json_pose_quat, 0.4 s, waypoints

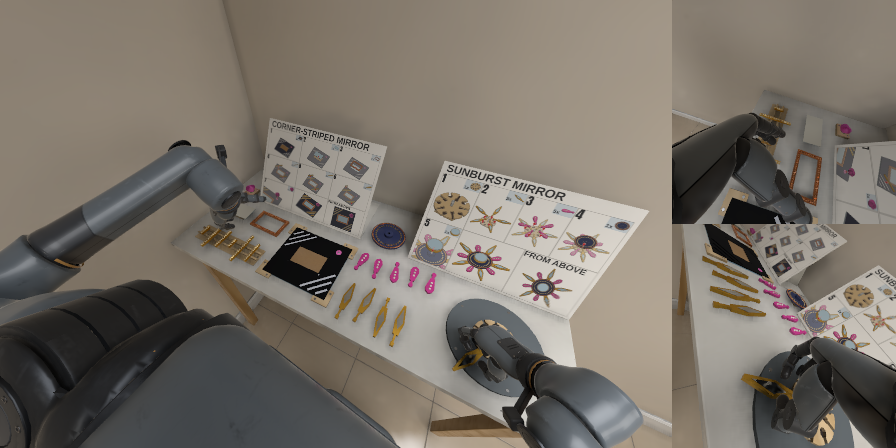R 398 -149 23, 5 -2 -100, 72 70 2, 12, tips 16 26 108, 25 63 109, 6 45 63, -14 42 56. L 375 509 164, 70 7 -71, 53 -72 45, 96, tips 17 13 122, 29 -106 123, 6 -107 125, -18 -107 121. Base. Camera 117 42 612, 57 36 -74, 54 -84 0
{"right": {"position": [0.398, -0.149, 0.023], "rotation": [0.024, 0.388, 0.921, 0.000], "gripper": 0.012, "thumb": [0.016, 0.026, 0.108], "index": [0.025, 0.063, 0.109], "middle": [0.006, 0.045, 0.063], "ring": [-0.014, 0.042, 0.056]}, "left": {"position": [0.375, 0.509, 0.164], "rotation": [0.112, 0.852, 0.358, 0.366], "gripper": 0.096, "thumb": [0.017, 0.013, 0.122], "index": [0.029, -0.106, 0.123], "middle": [0.006, -0.107, 0.125], "ring": [-0.018, -0.107, 0.121]}, "base": [0.000, 0.000, 0.000]}

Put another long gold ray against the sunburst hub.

{"right": {"position": [0.417, -0.112, 0.072], "rotation": [0.043, 0.373, 0.926, 0.037], "gripper": 0.021, "thumb": [0.017, 0.021, 0.108], "index": [0.026, 0.071, 0.109], "middle": [0.006, 0.044, 0.072], "ring": [-0.013, 0.040, 0.065]}, "left": {"index": [0.029, -0.106, 0.124]}}
